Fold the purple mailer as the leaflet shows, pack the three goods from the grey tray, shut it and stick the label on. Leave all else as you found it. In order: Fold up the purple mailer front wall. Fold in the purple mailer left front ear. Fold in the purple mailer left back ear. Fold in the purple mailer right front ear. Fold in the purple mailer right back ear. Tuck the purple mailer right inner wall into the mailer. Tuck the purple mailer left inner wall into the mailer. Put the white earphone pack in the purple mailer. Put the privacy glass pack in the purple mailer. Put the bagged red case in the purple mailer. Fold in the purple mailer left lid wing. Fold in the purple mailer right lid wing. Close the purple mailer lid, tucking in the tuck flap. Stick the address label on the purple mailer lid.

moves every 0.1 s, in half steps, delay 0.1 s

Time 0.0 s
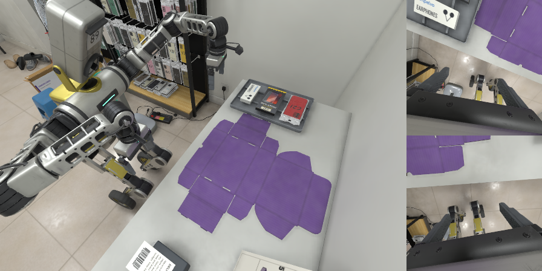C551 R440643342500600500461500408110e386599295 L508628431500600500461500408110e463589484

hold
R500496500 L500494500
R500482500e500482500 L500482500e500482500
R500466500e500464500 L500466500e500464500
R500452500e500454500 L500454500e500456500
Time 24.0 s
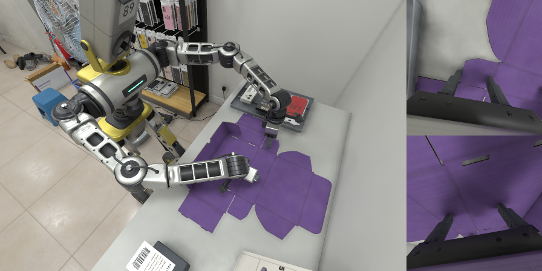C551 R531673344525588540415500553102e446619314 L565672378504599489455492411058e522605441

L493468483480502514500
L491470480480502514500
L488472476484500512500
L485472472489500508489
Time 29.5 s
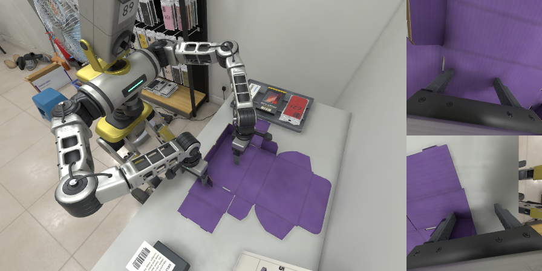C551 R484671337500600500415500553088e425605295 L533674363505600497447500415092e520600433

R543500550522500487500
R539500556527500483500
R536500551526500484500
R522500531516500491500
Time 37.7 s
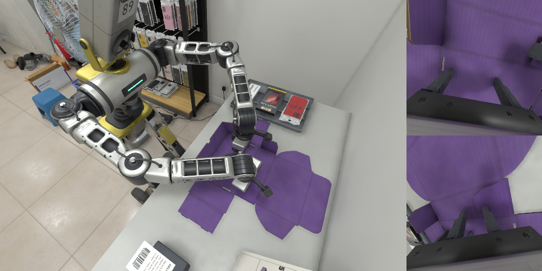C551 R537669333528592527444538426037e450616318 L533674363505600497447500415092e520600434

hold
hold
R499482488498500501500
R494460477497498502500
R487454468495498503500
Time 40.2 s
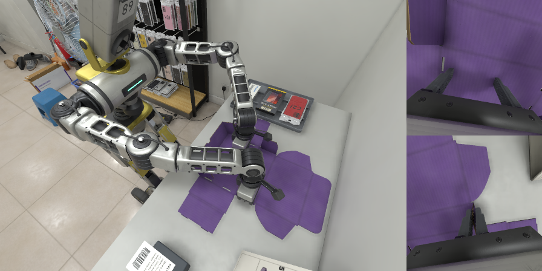C551 R534665312513599492448500415002e456608327 L533674363505600497447500415092e520600433

R503504498500500500497
hold
R502502499
R495494503499500498504
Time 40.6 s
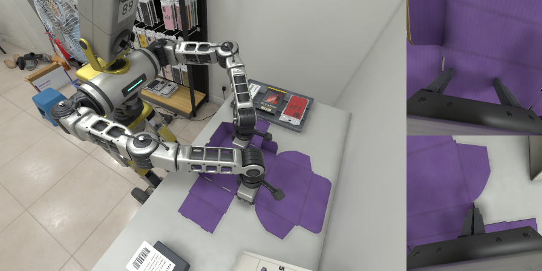C551 R534665312513599492448500415002e456608327 L533674363505600497447500415092e520600433

R487486509498500497500
R473476517499500496500
R461474525499500496500
R456478528499498496500
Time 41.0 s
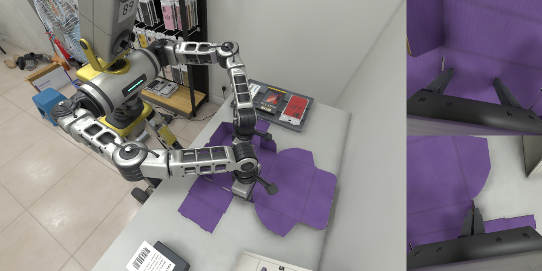C551 R530662314519597488447500415002e450606317 L532674363504600497446500416092e520600433

R455484534499498496504
R454496535499498496500e461480462
R452508536499496498500e466484470
R454520535499496498500e469498473
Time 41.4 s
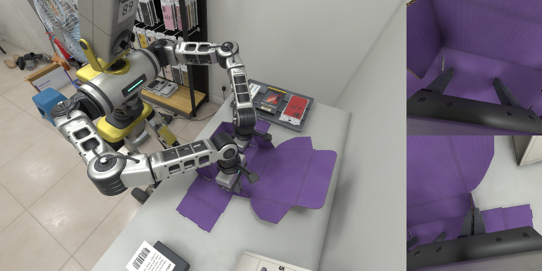C551 R521659319526595484446500416002e440602306 L532674363504600497446500416092e520600433

R455534534499496498500
R460546530499496498500
R465558527499496498500
R475562520500496500500
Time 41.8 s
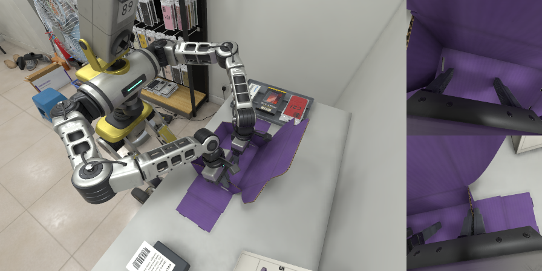C551 R512662325533592479447500415003e433602300 L532674363505600497446500416092e520601433

R485558513500496500500
R495544506
hold
R506526501
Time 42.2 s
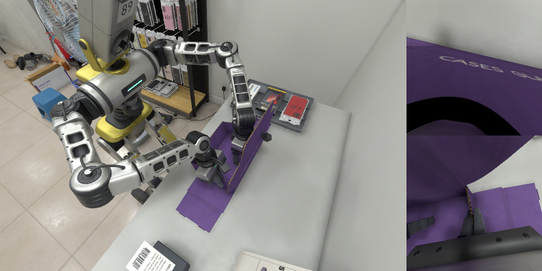C551 R509667327535591478447500415003e432604300 L532674363505600497446500416092e520601433

hold
R507522500502498503490 L504532502501496502492
R506518498503498505500 L502512503
R506512498 L497488507500498500484
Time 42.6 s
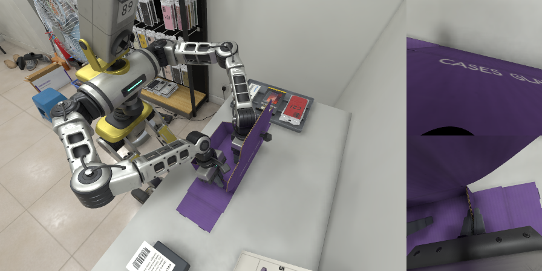C551 R509667327535591478447500415002e432604300 L532674363505600497446500416085e520601433

R503506498503500505500 L493452510499498498500
R499502498 L489420515497500495481e499444530
R497500500 L482416537492500489500e501438560
L477426558489502481486
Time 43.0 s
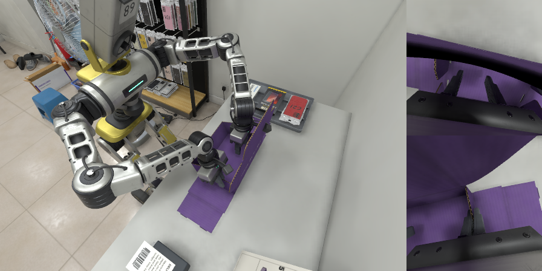C551 R510667327532592480447500415002e432604300 L530662366507600496447500415050e520594437

R500502500 L479440574487502478500
L488458580485500476497
L504498571484500474500
L515540553484500474495
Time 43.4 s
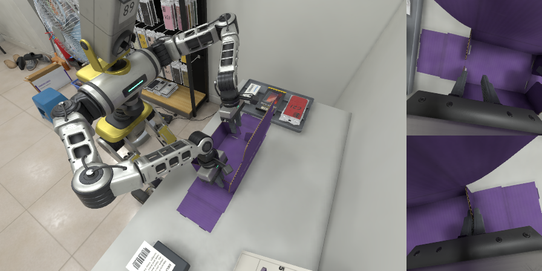C551 R510667327532593480447500415002e432603300 L527651382524596485446500416033e520585458

L516570526485500479500
L512580504487500482500
L509576496494500487500
L510562493497500492500
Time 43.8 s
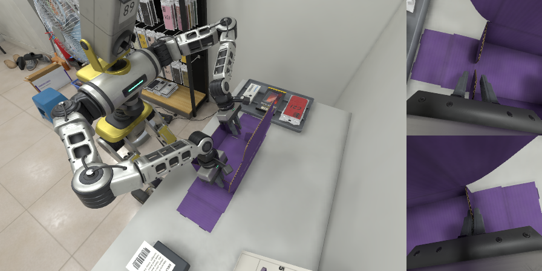C551 R510667327532593480447500415002e432603300 L530665387539589475446500416028e520592468

L515540490
L522524487499500498497e504508485
L527514483e503502483
L530516484e503504483
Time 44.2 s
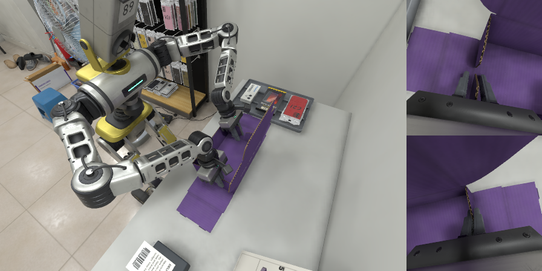C551 R510667327532593480447500415002e432603300 L534672384540588474446500416025e522596465

L526514484
L519514489
L511510495
L504508499499500498475
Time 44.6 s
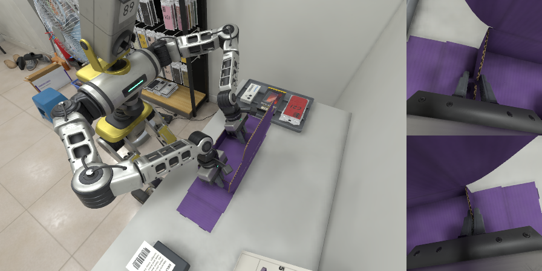C551 R510667327532593480447500415002e432603300 L538673381540588474446500416025e522596461

hold
L503508500
hold
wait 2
R502502499500500500518
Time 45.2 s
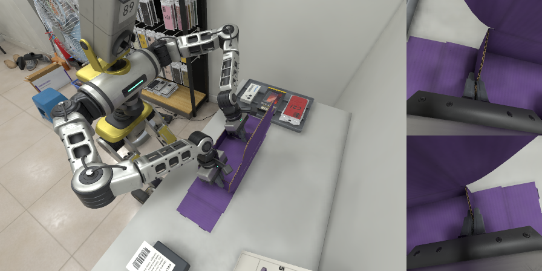C551 R510667327532593480447500415002e432603300 L538672381540588474446500416003e522596461

hold
hold
hold
R497490502
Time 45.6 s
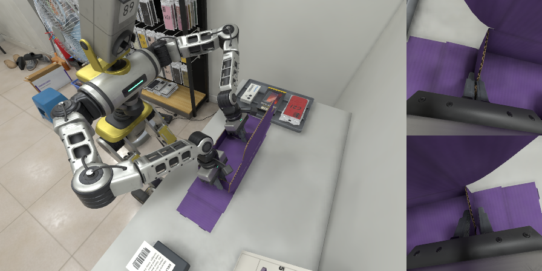C551 R510667327532593480447500415020e432604300 L538672381540588474446500416003e522596461

R490470507
R481448508
R474434508503502500500
R469440495513504498496
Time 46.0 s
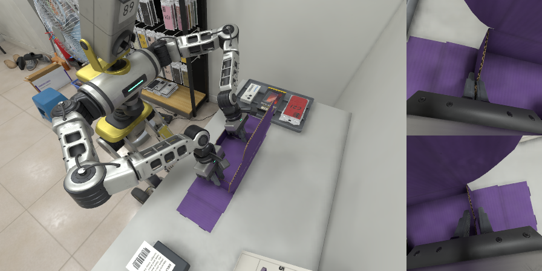C551 R507659328532593480447500415020e430600299 L538672381540588474446500416003e522596461

R465462471524508495500
R464484452531510495497
R466494448534512496500
R465498447535512495497
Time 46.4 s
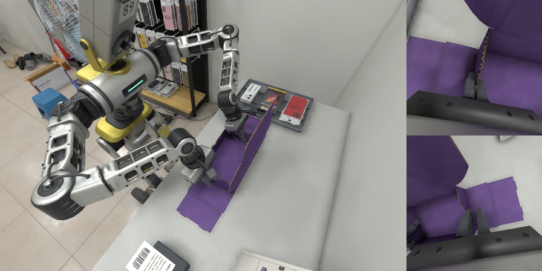C551 R499651322535594495442517420013e418599292 L538672381540588474446500416003e522596461

R465498447535512495500
R468498447535512495500
R469500449533512494500
R469504449533512494500
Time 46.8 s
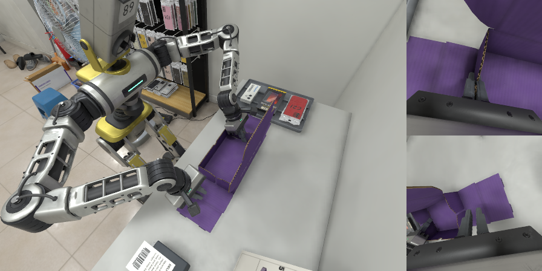C551 R490651309540590518436542435010e397605286 L538672381540588474446500416003e522596461

R469510449533514494500
R471516452533514494497 L503508500497500500500
R473522455533514494500 L503508500494500502500
R475524461531514495500 L503508500489500505500
